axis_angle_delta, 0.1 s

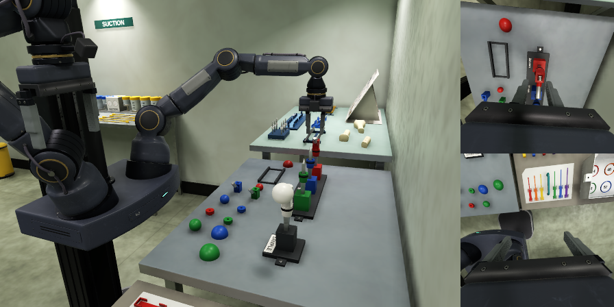R 271 -329 1159, 0 0 -100, 0 -100 0, 110. L 601 414 997, 0 0 -100, 100 0 0, 36. Base. Camera 769 -735 1294, -38 87 -31, 92 39 -4

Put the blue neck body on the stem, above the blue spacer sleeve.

right position: 0.0 0.0 0.0; rotation: 0.30 -0.95 -0.01 0.1
left position: -2.8 -2.0 2.3; gripper: 4.2
